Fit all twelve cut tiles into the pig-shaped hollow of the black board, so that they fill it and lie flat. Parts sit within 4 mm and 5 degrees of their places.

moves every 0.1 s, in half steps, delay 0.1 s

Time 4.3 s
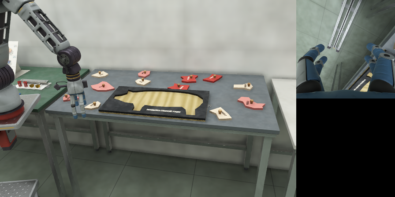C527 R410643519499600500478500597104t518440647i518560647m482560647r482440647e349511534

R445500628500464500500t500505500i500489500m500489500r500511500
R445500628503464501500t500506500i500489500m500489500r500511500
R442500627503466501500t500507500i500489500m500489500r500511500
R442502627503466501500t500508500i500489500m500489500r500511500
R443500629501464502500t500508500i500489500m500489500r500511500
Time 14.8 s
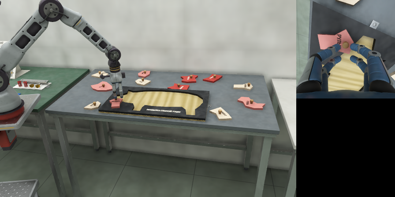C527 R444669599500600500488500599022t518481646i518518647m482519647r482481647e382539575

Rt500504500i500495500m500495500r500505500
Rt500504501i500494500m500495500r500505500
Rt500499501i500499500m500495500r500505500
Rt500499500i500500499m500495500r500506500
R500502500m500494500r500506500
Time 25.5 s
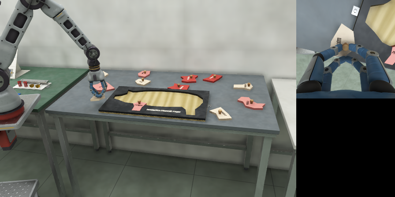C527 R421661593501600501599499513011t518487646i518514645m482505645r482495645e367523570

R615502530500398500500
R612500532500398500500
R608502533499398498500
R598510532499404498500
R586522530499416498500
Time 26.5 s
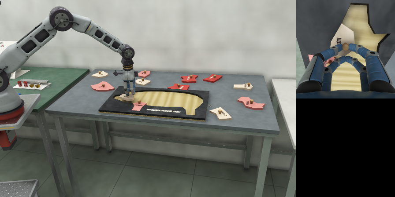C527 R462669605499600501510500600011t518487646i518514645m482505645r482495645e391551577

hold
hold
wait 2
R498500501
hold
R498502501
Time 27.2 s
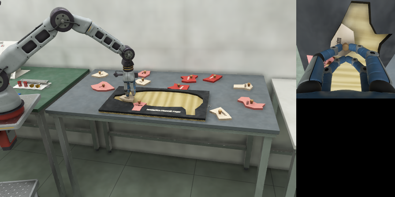C527 R462670605499600501510499600011t518487646i518514645m482505645r482495645e392551577

R500504500
R500508500
R500510500
R499512498
R499512498
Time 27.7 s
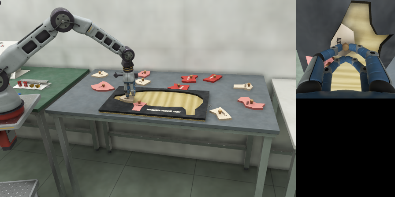C527 R462672605499600501510499600011t518487646i518514645m482505645r482495645e392552578

R501510497
R501510497
R499508498
hold
hold
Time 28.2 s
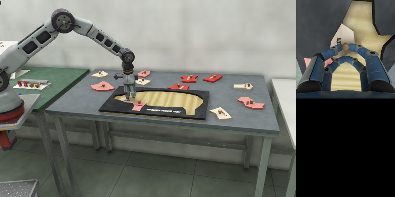C527 R462674605499600501510499600011t518487646i518514645m482505645r482495645e393553578

R500500500
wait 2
Rt500512495i500482492m500484491r500516491
Rt500501500i500498500m500498500r500502500
Rt500499500i500501500m500501500r500499500
hold
Rt500500499i500500499m500500499r500500499
Rt500499499i500500499m500500499r500500499
Rt500497500i500502500m500502500r500498500
Ri500503500m500502500r500498500
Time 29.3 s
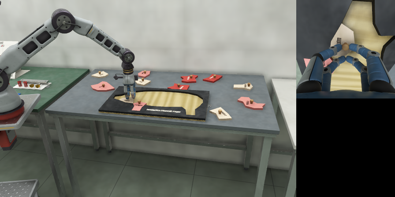C527 R462674605499600501510499600017t518484646i518516645m482508645r482493645e393553578

Rt500499500i500502500m500502500r500498500
Rm500506500r500494500
R500496500t500498500i500503501m500510501r500490501
R500488500t500495501i500506501m500512501r500488501
R500472500500502500500i500505501
R499452503500508500500i500502500
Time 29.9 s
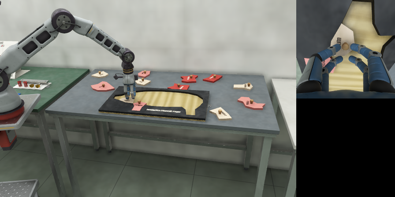C527 R462673605499600501510499600025t518480646i518521646m482517646r482483646e392553577

R501448509500524500500
R502462520500548500500r500499500
R502484528500570500500
R501496533499582498500
R500506532499580498500
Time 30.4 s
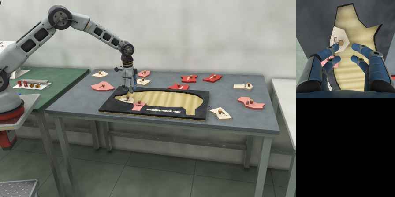C527 R462664608499600501539500592029t518477647i518523646m482522646r482478646e389549578

R500514529500566500500
R500518517500544500500
R500516510500522500500
R499508503500508500500
hold
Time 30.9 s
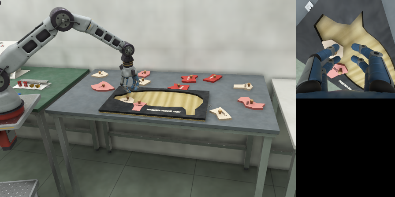C527 R462667614500600500577500563029t518477647i518523646m482522646r482478646e390552582

hold
hold
B502499502
B510497508
B522493519
R501502502 B535488530
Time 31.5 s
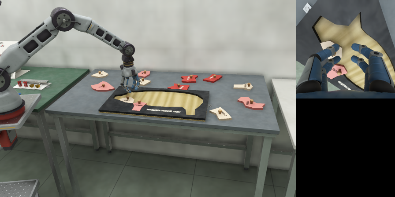C527 R463667616500600500577500564029t518477647i518523646m482522646r482478646e391552583

B546484540
B554480547
B560475552
B562472555
B562469556
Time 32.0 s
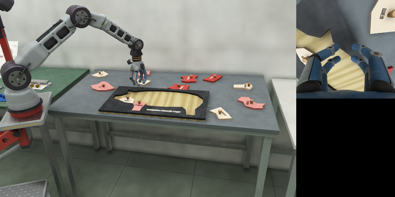C527 R476668642500600500566500575029t518477647i518523646m482522646r482478646e407552596

B559468555
B554468551
B545470545
B535475536
B526481527
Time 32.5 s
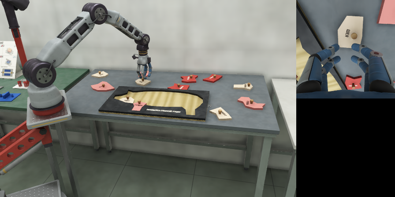C527 R483668668500600500552500585029t518477647i518523646m482522646r482478646e425552613

B515488516
hold
hold
hold
hold
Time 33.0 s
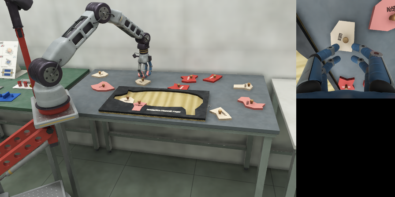C527 R484668674500600500549500587029t518477647i518523646m482522646r482478646e429552617

hold
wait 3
R497506502
R493512505
R492522506
R493528505t500503499i500499500m500499500r500501500
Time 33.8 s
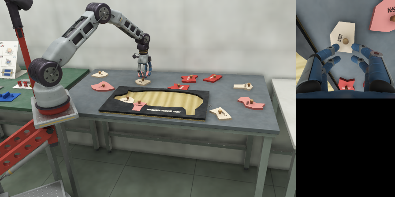C527 R483669674500600500549500587029t518477647i518523646m482522646r482478646e429552617

R497532502t500506499i500496500m500495500r500505500
R498528501
R500522500t500504500i500496500m500495500r500505500
R500516500t500504500i500496500m500495500r500505500
R500508500i500496500m500495500r500505500
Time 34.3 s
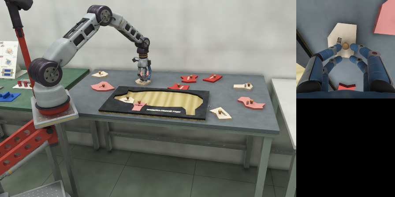C527 R483675674500600500549500587020t518483646i518519646m482518646r482482646e430556619

Rt500504500i500496500m500495500r500505500
Rt500499500i500501500m500495500r500505500
Ri500501500m500495500r500505500
Rm500495500r500505500
Rm500495500r500505500
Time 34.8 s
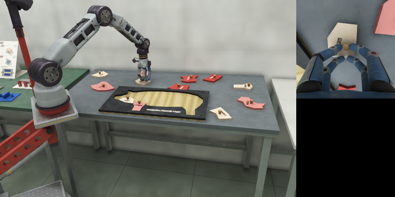C527 R483676674500600500549500587017t518485646i518518647m482510647r482490647e430556620

Rm500495500r500505500
Rt500508498i500487496m500489495r500511495
Rt500501501i500499500m500498500r500502500
Rt500501500i500497499m500495498r500505498
Rt500510496i500486494m500483492r500517492
Rt500518491i500474487m500472483r500528483
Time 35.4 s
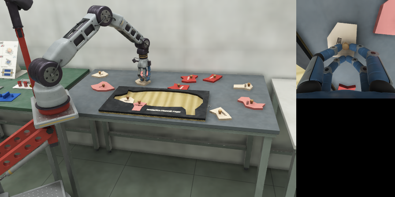C527 R483676674500600500549500587015t518485647i518516647m482506647r482493647e430556620

Rt500521489i500470484m500468479r500532479
R500496500
R500486500i500470485
R501466494500498500500t500520490
R501440487500496500500
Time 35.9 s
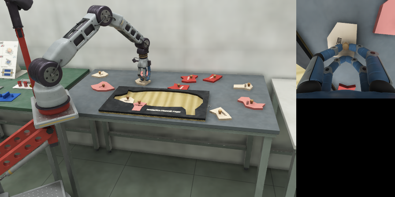C527 R483675674500600500549500587011t518487646i518514645m482505646r482495646e430556619

R502430464500488500500
R506440435500478500500
R510462406500468500500
R510482388500462500500
R509496382500460500500
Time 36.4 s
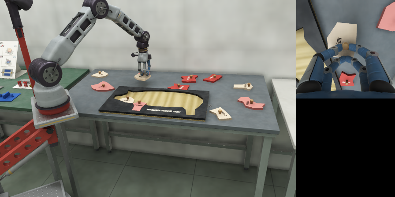C527 R484662663500600500536500593011t518487646i518514646m482505646r482495646e428543610

R509502382500460500500
R509506387500460500500
R508514395500462500500
R506528418498470501500
R502538447497482499500
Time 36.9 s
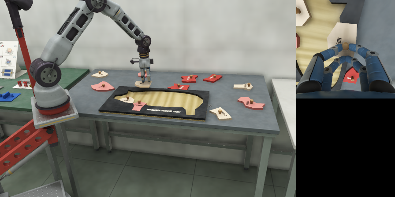C527 R486662637500600501505499600011t518487646i518514646m482505646r482495646e429534595

R502538474497492499500
R500526490
R502512499500498500500
hold
R500500500500500500500
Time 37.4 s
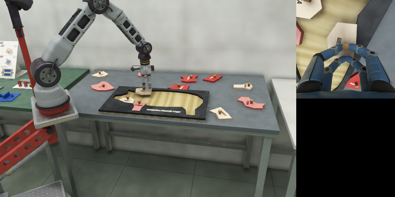C527 R487670627500600501493499600011t518487646i518514646m482505646r482495646e433536593

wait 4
R501502502500502500500
R501504502
R500506500
R500508500
R500512500
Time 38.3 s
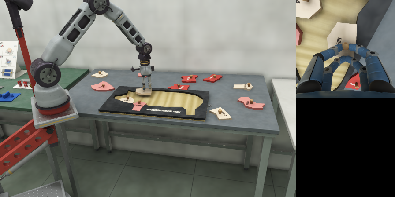C527 R487671627500600501494499600011t518487646i518514646m482505646r482495646e433536593

R500512500
R499510503
R499510503
R499510503
R501508502
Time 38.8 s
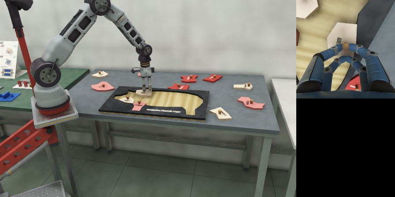C527 R487673627500600501494499600011t518487646i518514646m482505646r482495646e434538594

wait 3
Rt500512495i500483493m500481490r500519490
Rt500501499i500498499m500498499r500502499
Rt500499500i500501500m500501500r500499500
hold
Rt500499500
Ri500500499m500500499r500500499
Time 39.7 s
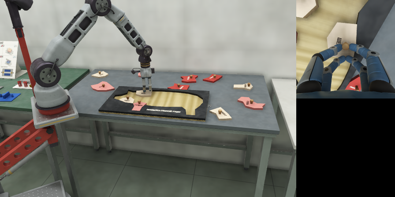C527 R487674627500600501494499600016t518485646i518516646m482507647r482493647e435539595

Rt500496500i500503500m500503500r500497500
Ri500504500m500503500r500497500
Ri500503500m500503500r500497500
Ri500501500m500505500r500495500
R500496500t500498501i500502501m500510500r500491500
R500488500t500495501i500505501m500512500r500489500
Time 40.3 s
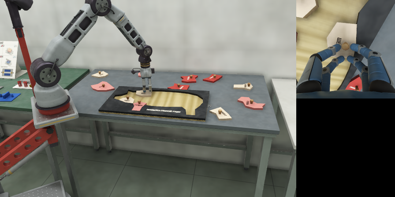C527 R487674627500600501494499600022t518481646i518520646m482511647r482489647e435539595

R498472501t500496500r500491500
R498452501t500498500i500502500
R487448506500498500500i500499500
R467464516500492500500i500499500
R438482530500486500500
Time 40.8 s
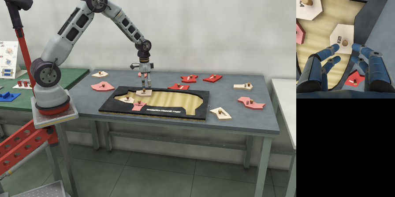C527 R485666628500600501493499600030t518477647i518523647m482523647r482478647e431534593

R410494545500478500500
R390498556500474500500
R383500559500472500500
R382500557500472500500
R381502560501472502500
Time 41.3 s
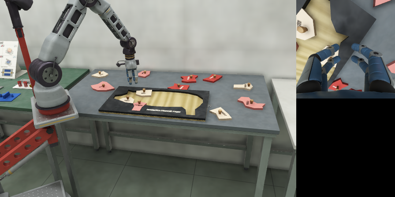C527 R461664640501600501473500596030t518477647i518523647m482523647r482477647e418528599

R381502560499472503500
R381500560499472503500
R382500557500472500500
R383504556500472500500
R393512552501476502500
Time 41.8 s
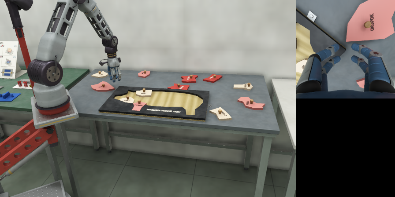C527 R431664655501600500451500587030t518477647i518523647m482523647r482477647e403525607

R415522542501480502500
R443524527501486502500
R471520515
R492510506
R498504501
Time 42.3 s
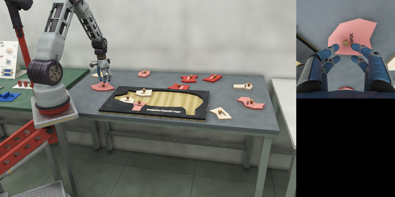C527 R415669663500600501440500580030t518477647i518523647m482523647r482477647e394527615

hold
hold
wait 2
R501508502
R501518502t500502500i500498500m500498500r500502500
R500528500t500505500i500495500m500495500r500505500
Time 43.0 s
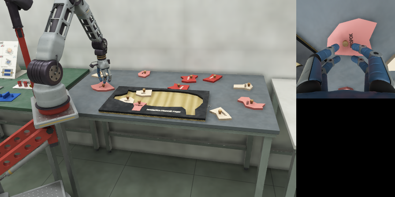C527 R415670663500600501440499580030t518477647i518523647m482523647r482478647e394527615

R500532500t500505500i500495500r500505500
R500526500t500505500i500495500m500495500r500505500
R500518500t500505500i500495500m500495500r500505500
Rt500505500i500495500m500495500r500505500
Rt500505500i500495500m500495500r500505500
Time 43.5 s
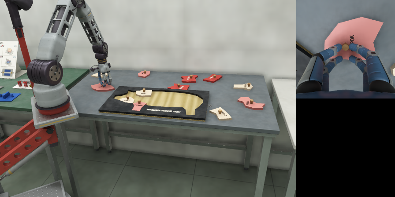C527 R415676663500600501440499580016t518485647i518516647m482516647r482485647e396531619

Rt500500499i500500499m500495500r500505500
Rt500499499i500500499m500495500r500505500
Rm500495500r500505500
Rm500495500r500506500
Rr500503500
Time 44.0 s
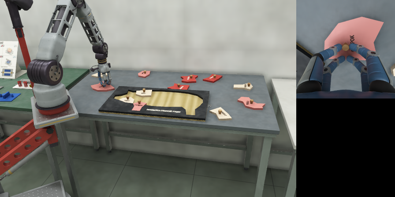C527 R415676663500600501440499580016t518484647i518517647m482509647r482492647e396531619

Rt500509497i500487495m500489494r500511494
Rt500517493i500476489m500478487r500522487
Rt500522489i500469483m500471480r500529480
Rm500472482r500528482
Rt500521489i500469483m500472482r500528482
hold
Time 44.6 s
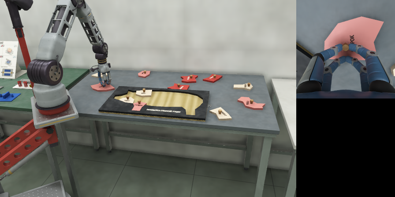C527 R415676663500600501440499580011t518487646i518514646m482505645r482495645e396531619

R500494500
R500486500
R502466499500504500500
R503442498500510500500
R504430492500532500500
R507440485498560501500
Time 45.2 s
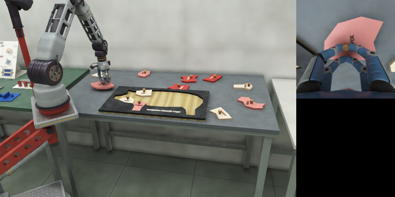C527 R415670663500600501442499582011t518487646i518514646m482505645r482495645e394527615

R509462477498584501500
R508482473501600502500
R505494472501608502500
R502500472500610500500
R501502473500610500500
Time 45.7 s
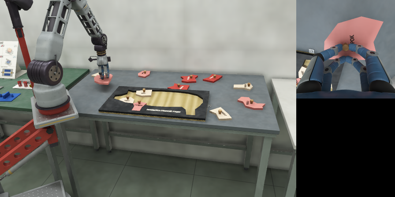C527 R417661658500600501500499600011t518487646i518514646m482505645r482495645e393521607

R496500473500610500500
R494498477501610502500
R491498477500610500500
R491500480500610500500
R489500484500610500500
